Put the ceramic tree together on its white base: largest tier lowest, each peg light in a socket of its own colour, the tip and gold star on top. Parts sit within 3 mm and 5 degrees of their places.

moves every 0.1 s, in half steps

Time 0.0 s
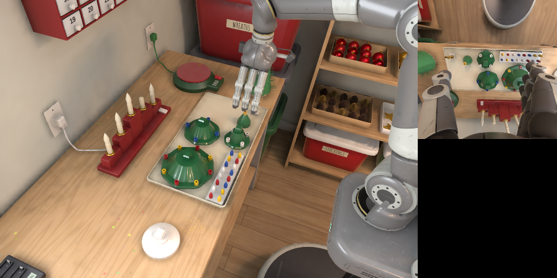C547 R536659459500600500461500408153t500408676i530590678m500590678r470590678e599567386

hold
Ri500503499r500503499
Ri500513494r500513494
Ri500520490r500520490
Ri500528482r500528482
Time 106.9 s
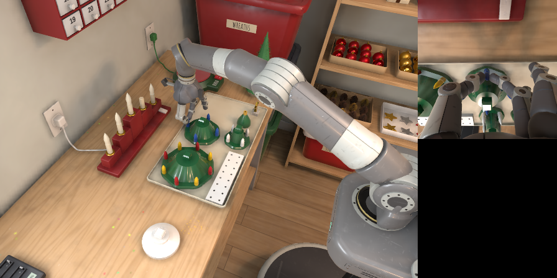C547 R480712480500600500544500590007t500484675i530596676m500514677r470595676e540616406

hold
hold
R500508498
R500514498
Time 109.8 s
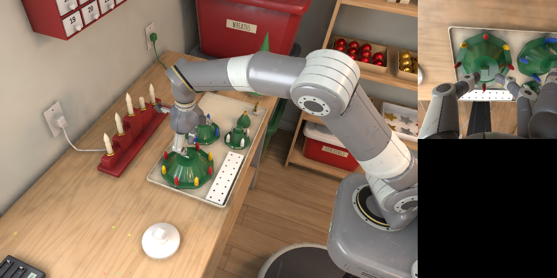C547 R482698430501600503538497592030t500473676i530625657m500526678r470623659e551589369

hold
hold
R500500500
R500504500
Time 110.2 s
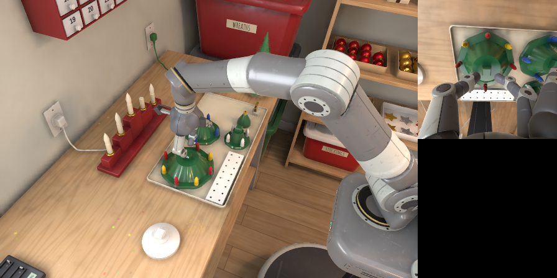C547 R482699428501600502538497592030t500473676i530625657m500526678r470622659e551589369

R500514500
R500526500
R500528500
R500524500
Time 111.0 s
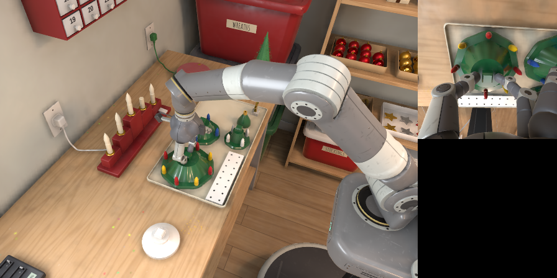C547 R482706428501600502538497592030t500473676i530625657m500526678r470622659e548592369

hold
R502502502t500504500m500497500r500502498
Rt500505500m500496500
hold
Rt500505500m500496500r500503497
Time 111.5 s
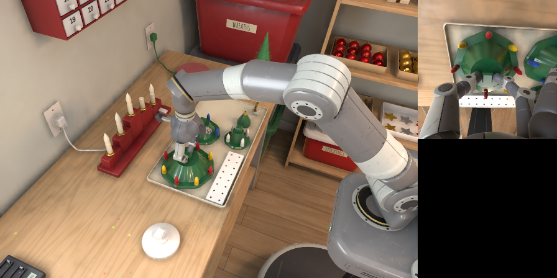C547 R482706428501600502538498592023t500476676i530625657m500522678r470621660e548592369

Rt500505500m500496500
Rt500499500m500500501
Rt500506498i500498501m500489496r500502498
Rt500514494i500495504m500477490r500498501
Rt500520491i500493506m500469485r500495504
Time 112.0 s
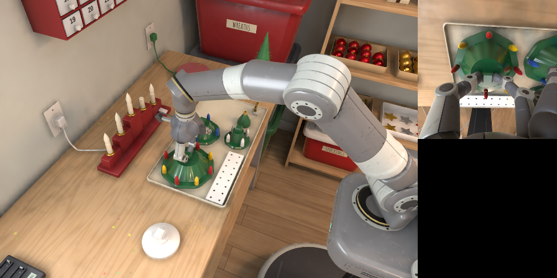C547 R482706428501600502538498592019t500478675i530622659m500521678r470619662e548592369

R500500500i500492506r500493505
R500492500t500519492i500492506m500470486r500495504
R500482500i500492506r500497502
R500462498i500492505r500499500
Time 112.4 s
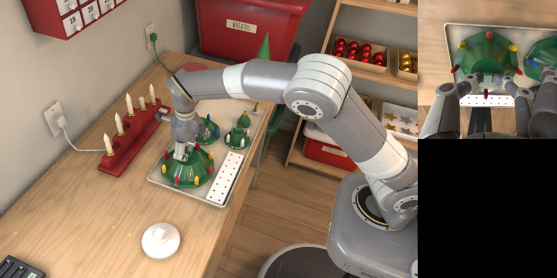C547 R482705428501600502538497592018t500479675i530612667m500520677r470608670e548592369

R500444492i500492505
R492434464i500492505r500501499
R485440437i500492505r500503498
R480454415i500492505
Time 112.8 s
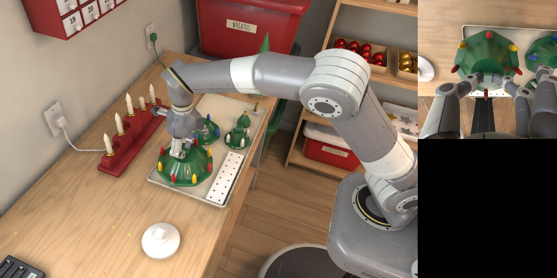C547 R480693419501600502538497592018t500479675i530603673m500520677r470603673e553587365

R479468407
R479476405
R479480407
R480482415
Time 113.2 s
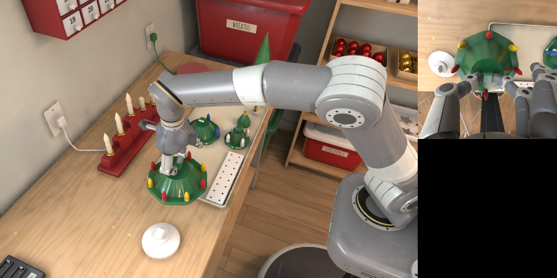C547 R476689401501600503538497592018t500479675i530598675m500520677r470604673e557584356

R482484425
R489488444
R494492464
R497494486
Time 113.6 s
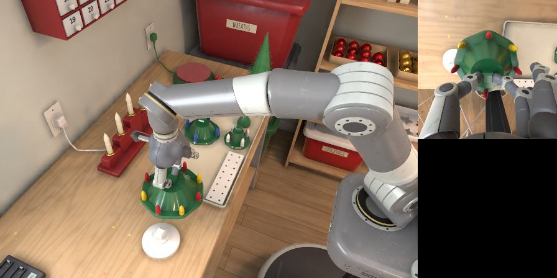C547 R473687388501600503538497592018t500479675i530598675m500520677r470604673e558584351

hold
hold
hold
R497498480
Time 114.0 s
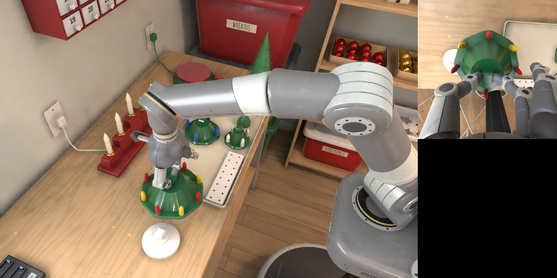C547 R473687388501600502538497592018t500479675i530598675m500520677r470604673e558584351

R490502456
R484506429
R482510411e496514458
R479512405500498500500
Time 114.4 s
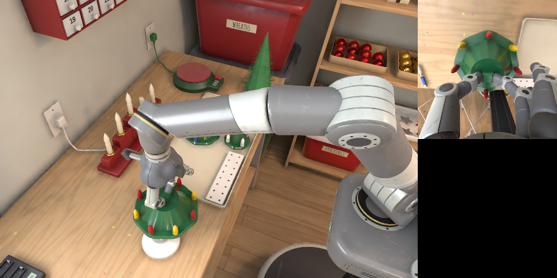C547 R469689371501600502538497592018t500479675i530598675m500520677r470604673e558586345

R482510411
R485504435
R492504460
R497508482
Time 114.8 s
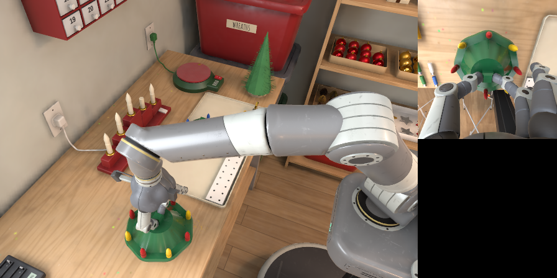C547 R466692358501600503538497593018t500479675i530598675m500520677r470604673e557589339

R500514496
R502518502
R502516502
R500512500
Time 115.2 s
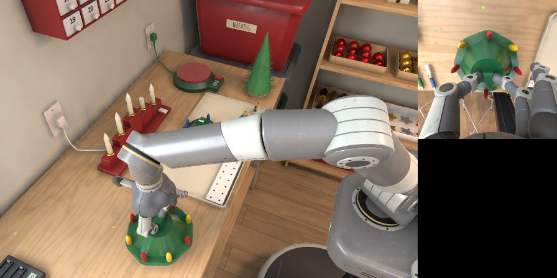C547 R466696358501600502538497593018t500479675i530598675m500520677r470604673e555591338

R500508500
R502504502
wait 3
R500500500t500510497m500484494r500502499
Rt500499500m500499500r500501500
R500498500t500498500m500501500
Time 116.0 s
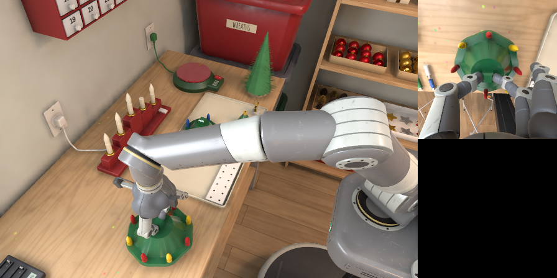C547 R466698358501600502538497593019t500478675i530598675m500521678r470605672e555591338

Rt500497500m500502500
Rt500498500m500502500
R500498500t500498500i500502499r500502499
R500486500
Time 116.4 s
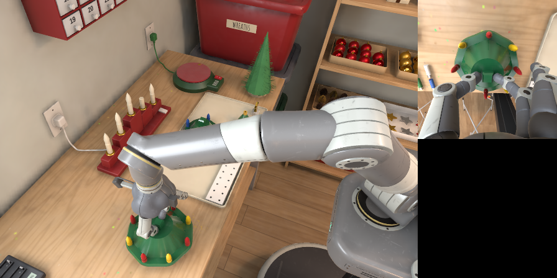C547 R466697358501600502538497593025t500475675i530599675m500523678r470604673e555591338

R500468502t500498500i500511494m500501500r500509494
R502442508t500498500i500515491m500502500r500513491
R505428520i500514491r500511492
R513444551t500498500i500509493
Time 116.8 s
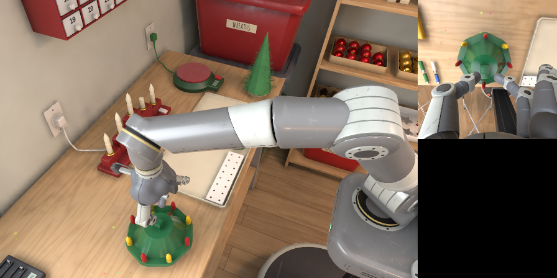C547 R467684361501600502538498593028t500473675i530613667m500525678r470615666e558587340

R520474583i500505496r500505496
R525496599i500506495r500505496
R525508601i500506495r500505496
R525512599i500506495r500505496
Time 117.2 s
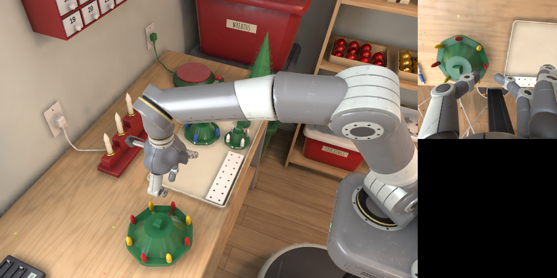C547 R471684380501600502538498593030t500472675i530614666m500525678r470619662e560584348

R523516599i500504497r500505495
R523516601i500506496r500505495
R523516601
R525516599i500505496
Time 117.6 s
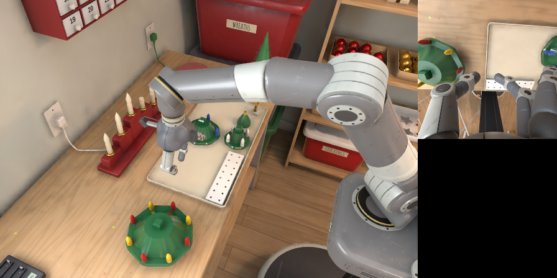C547 R477687402501600502538498593030t500472675i530618663m500525678r470620661e558584357

R525516599i500505496
R525516599i500505496
R523514599i500505496
R523514599e482514539
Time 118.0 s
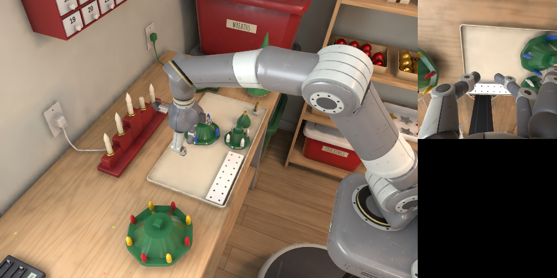C547 R482690424501600502538498593030t500472675i530623659m500525678r470620661e555586367

R523516599
R523516599i500502498
R525516599
R525514599
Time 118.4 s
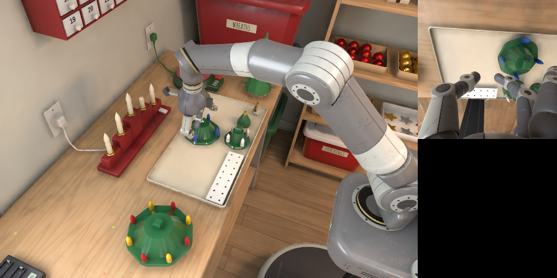C547 R488694448502600502538498593030t500472675i530623659m500525678r470620661e550590378

R525516597
R523516597
R521514593
R518512573
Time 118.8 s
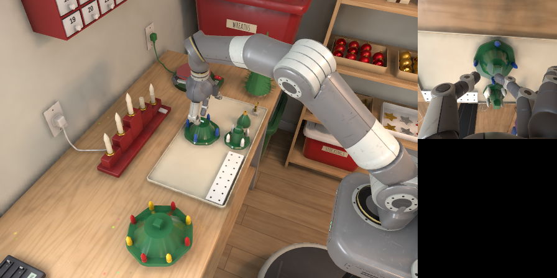C547 R493698469502600502538498593030t500472675i530623659m500525678r470620661e548596391

R512508549
R505502524
hold
R500500498
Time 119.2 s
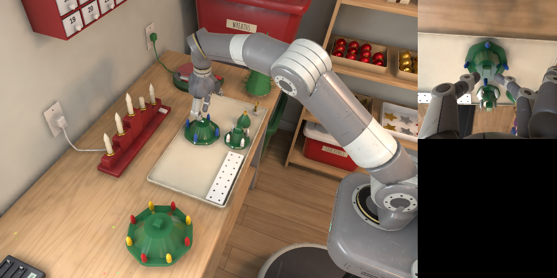C547 R494699474501600502538498593030t500472675i530623659m500525678r470620661e547599395

hold
R500502500
R500514500
R500526500500502500500
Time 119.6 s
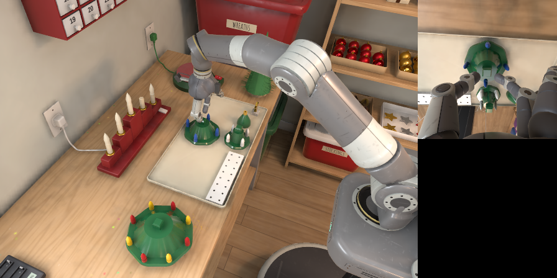C547 R494701474501600502538497593030t500472675i530623659m500525678r470620661e547599395

R500528498
R500522500
R502518500
R502516500
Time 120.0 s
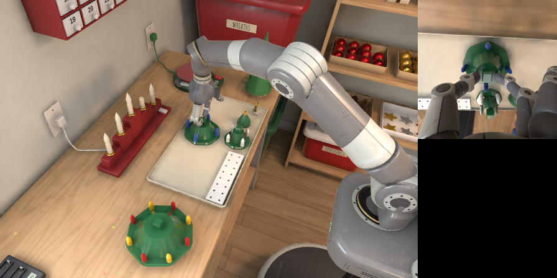C547 R494706473501600502538497592030t500472675i530623659m500525678r470620661e546601396

R500510500
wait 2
R500500500t500503500i500502498m500496500
Rt500504500
Rm500495500
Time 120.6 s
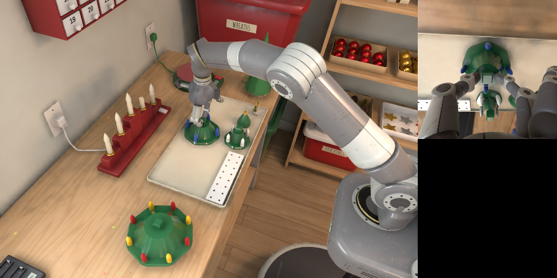C547 R494706474501600502538497592028t500473675i530623659m500524678r470620661e545601396

Rt500504500m500495500
Rt500499500m500499500
Rt500504499i500501499m500493498r500503497
R500502500i500499500m500492497r500502499
Rt500507498i500498501m500490496r500500499
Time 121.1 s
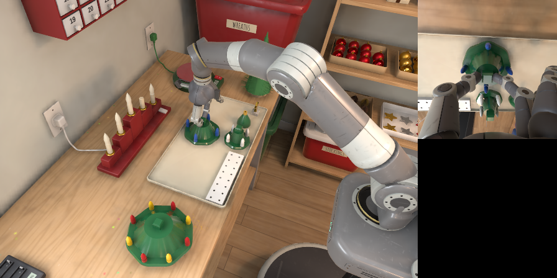C547 R494706474501600502538498592022t500475676i530619662m500521678r470620661e545601396

Rt500505499i500499501m500492498r500500499
R500500498m500492498r500498502
R500490500t500505499i500502498m500491497r500495504
R500476498t500506498m500489496r500494505
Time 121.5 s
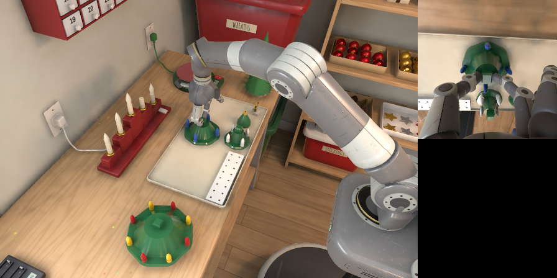C547 R494706473501600502538498592020t500476676i530618663m500519678r470617664e546601396

R498452490t500508498i500499501m500488496r500498501
R495434476t500509497i500496503m500487495r500503498
R487434447i500494504m500487495
R482448419t500510497i500497502m500485495r500504497
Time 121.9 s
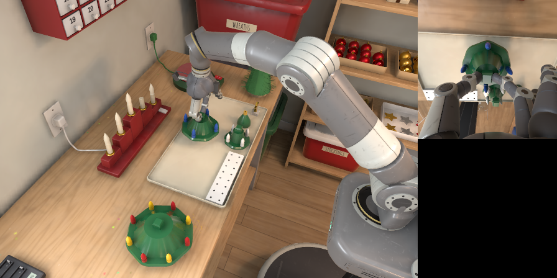C547 R492693465501600502538497592019t500477676i530613666m500519678r470614666e549595391

R477462401t500511496i500496502m500484494
R477472399t500512496i500495503m500483493
R477478399t500512496i500494504m500481493r500500499e513476437
R475480399t500513495i500494504m500480492r500500499
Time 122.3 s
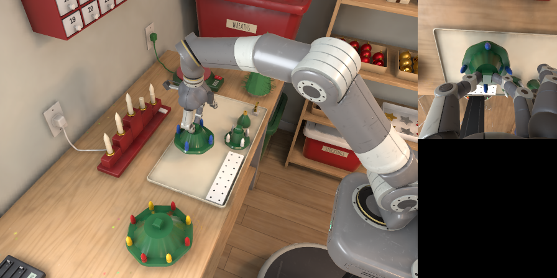C547 R488688446501600503538497592019t500477676i530609668m500519678r470613667e553588377

R475480395
R477480397t500514495i500495503m500478491r500502499
R477478399500498500500t500515494i500496502m500477490r500503498
R477480399t500516494i500496502m500476489r500503498
